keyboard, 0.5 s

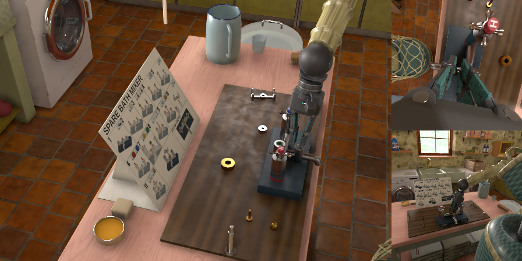R 286 939 1046, -12 95 -28, -92 0 39, 14. Base. Camera 1925, 0 65 76, 100 0 0

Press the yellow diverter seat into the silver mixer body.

> a6 f1 s1 k11 j5
